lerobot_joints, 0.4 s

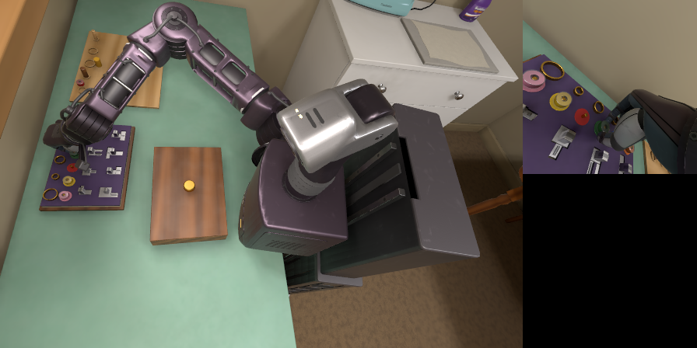R joints 105 35 -115 106 56 -69 79, 555 -115 835, 3 -17 -99, 100 1 2, 8, tips 13 23 104, 13 51 105, 5 37 59, -8 35 52, -18 33 47. Torso joints 523. Base. Camera 195 201 1490, -16 -47 -87, -97 -9 23
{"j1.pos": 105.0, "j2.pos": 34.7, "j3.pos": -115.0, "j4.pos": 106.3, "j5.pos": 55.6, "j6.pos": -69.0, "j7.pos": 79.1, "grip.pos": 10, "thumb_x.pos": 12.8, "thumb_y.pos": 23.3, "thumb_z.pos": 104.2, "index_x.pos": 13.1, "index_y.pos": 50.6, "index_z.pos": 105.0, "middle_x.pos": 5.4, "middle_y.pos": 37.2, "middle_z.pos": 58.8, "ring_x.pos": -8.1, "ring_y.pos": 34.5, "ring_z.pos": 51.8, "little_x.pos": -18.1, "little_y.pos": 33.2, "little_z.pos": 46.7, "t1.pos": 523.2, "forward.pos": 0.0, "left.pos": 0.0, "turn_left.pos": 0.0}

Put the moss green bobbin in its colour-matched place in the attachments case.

{"j1.pos": 104.8, "j2.pos": 34.8, "j3.pos": -115.1, "j4.pos": 106.6, "j5.pos": 55.4, "j6.pos": -69.0, "j7.pos": 79.3, "grip.pos": 9, "thumb_x.pos": 12.8, "thumb_y.pos": 22.3, "thumb_z.pos": 104.2, "index_x.pos": 13.1, "index_y.pos": 49.6, "index_z.pos": 105.0, "middle_x.pos": 5.3, "middle_y.pos": 37.1, "middle_z.pos": 58.6, "ring_x.pos": -8.2, "ring_y.pos": 34.7, "ring_z.pos": 51.8, "little_x.pos": -17.9, "little_y.pos": 33.2, "little_z.pos": 46.6, "t1.pos": 523.2, "forward.pos": -0.1, "left.pos": -0.1, "turn_left.pos": 0.0}
